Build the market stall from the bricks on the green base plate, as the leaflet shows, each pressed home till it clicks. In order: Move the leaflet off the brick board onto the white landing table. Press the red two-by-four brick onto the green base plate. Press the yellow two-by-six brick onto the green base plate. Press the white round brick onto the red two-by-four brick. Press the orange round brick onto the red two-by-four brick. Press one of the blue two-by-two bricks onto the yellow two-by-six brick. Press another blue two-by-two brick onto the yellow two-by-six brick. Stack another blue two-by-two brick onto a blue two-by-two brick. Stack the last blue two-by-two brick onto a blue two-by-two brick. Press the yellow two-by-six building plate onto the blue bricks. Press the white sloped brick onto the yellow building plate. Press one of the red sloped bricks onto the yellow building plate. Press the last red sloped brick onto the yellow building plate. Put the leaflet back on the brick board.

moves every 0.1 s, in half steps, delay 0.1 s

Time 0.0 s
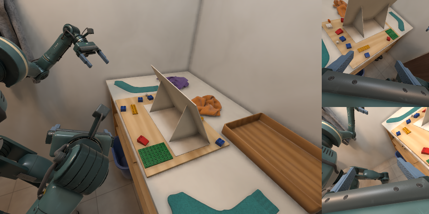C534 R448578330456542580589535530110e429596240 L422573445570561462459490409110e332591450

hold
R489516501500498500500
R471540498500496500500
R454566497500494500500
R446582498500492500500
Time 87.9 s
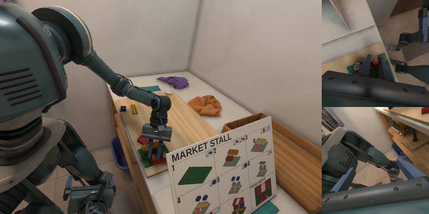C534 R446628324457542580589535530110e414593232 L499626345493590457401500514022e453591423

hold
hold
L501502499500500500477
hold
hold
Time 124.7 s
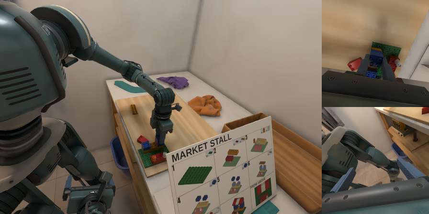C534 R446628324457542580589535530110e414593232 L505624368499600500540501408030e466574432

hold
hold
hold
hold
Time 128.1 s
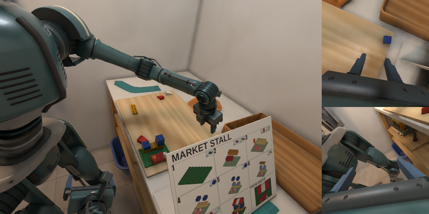C534 R446628324457542580589535530110e414593232 L560609377532591526559503419049e486561412

L584488512510490483500
L570488509509494484500
L543494506505496488500
hold
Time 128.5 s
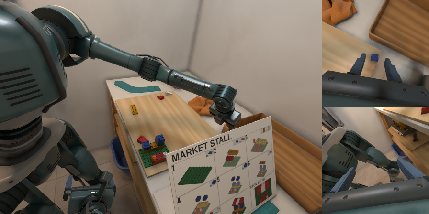C534 R446628324457542580589535530110e414593232 L578606379541584535564501423049e491554397

hold
L500500500
hold
R500508500e500508500 L500508500e500506500
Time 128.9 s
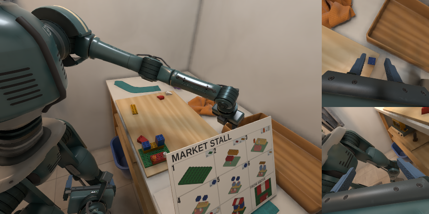C534 R446628324457542580589535530110e414593232 L580606380542583536565500424049e491554395

R500522500e500522500 L500522500e500522500
R500538500e500536500 L500538500e500536497
R500550500e500542503 L500550500e500544497
R500548500e500542503 L500550500e500542497
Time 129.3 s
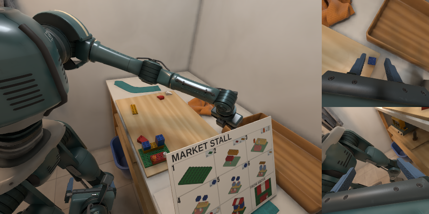C534 R446633324457542580589535530110e414597232 L581611380542583536565500424049e491558395

R500540500e500538500 L500540500e501538499
R500538500e500540500 L500538500e500538500
R500534500e500538497 L500534500e501538501
R500522500e501534496 L500522500e502532504
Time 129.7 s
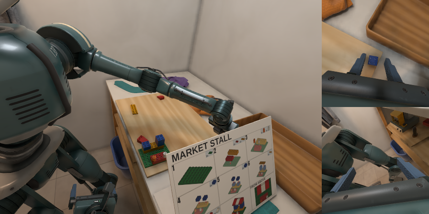C534 R446643324457542580589535530110e414606232 L580621380542583536565500424049e491567395

hold
hold
hold
hold
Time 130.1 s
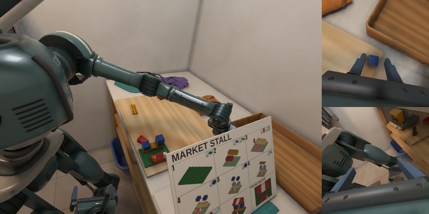C534 R446645324457542580589535530110e414610232 L581623380542583536565500424049e491571396

hold
L500526503501498501500
L499548504
L500550503500498500500
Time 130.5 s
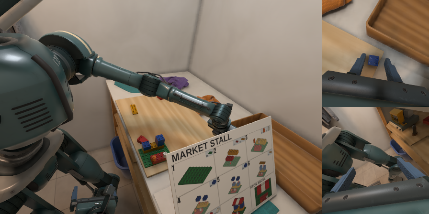C534 R446645324457542580589535530110e414610232 L581624380542583536565500424049e491572394

L500538503
L499522501
hold
hold
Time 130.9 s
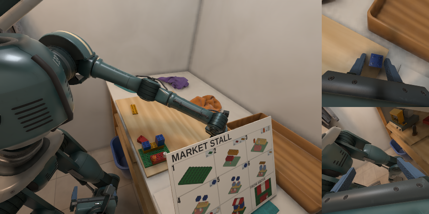C534 R446645324457542580589535530110e414610232 L580634381542583537566500425049e490574391

L500498500500500500460
L500500500500500500460
L500500500500500500460
L500500500500500500461
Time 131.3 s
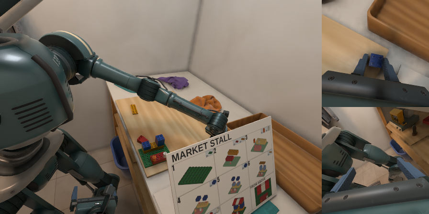C534 R446645324457542580589535530110e414610232 L580634381542583537566500425034e490574391

hold
hold
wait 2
L500484500
L500470500
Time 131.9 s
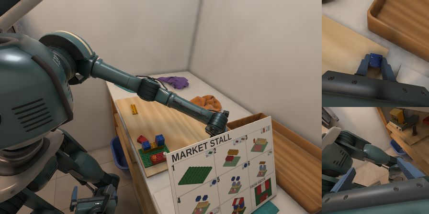C534 R446645324457542580589535530110e414610232 L580634381542583537566501425030e490574391

L500462500
L500466500
L500480500
hold
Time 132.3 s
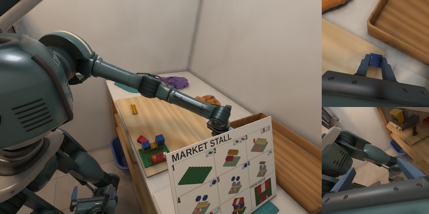C534 R446645324457542580589535530110e414610232 L580626380542583537566500425030e491572394

hold
hold
L501500499
Le506484503
Le507474507
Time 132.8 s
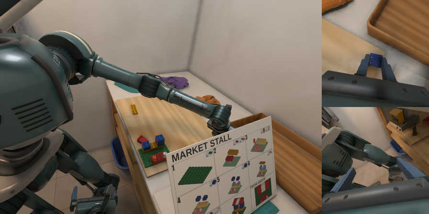C534 R446645324457542580589535530110e414610232 L580626380542583537566500425030e491572394

Le506476508
L500498500e504480504
Le506476503
Le506476500
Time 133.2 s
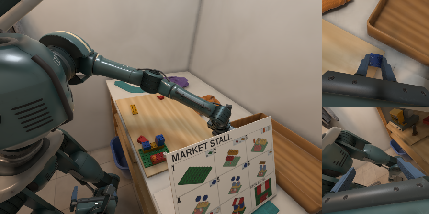C534 R446645324457542580589535530110e414610232 L581626380542583537566500425030e493567395

hold
Le503490500
hold
hold
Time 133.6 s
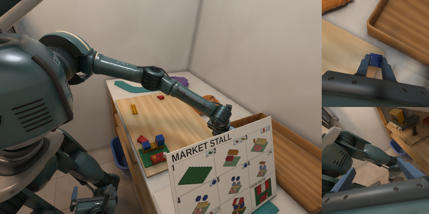C534 R446645324457542580589535530110e414610232 L581626381542583537566501425030e494563395

hold
L477486487500502500500
L451472474500506500500
L430460466500508500500
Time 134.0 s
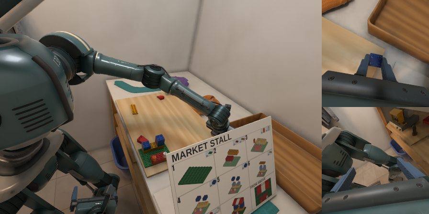C534 R447645324457542580589535530110e414611232 L577624378542583537565501424030e494562398

L419456461500508500500
L413454456500508500500
L412454457499510501500e493474537
L406460461500510503500
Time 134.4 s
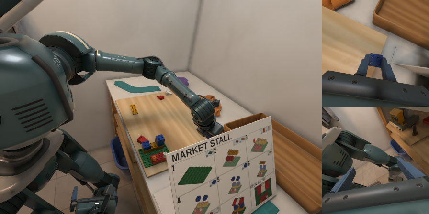C534 R446645324457542580589535530110e414610232 L559614370545583533560500420030e492558411

L402466465501510501500
L398478472501510501500
L394488480499508501500
L392500485499508501500
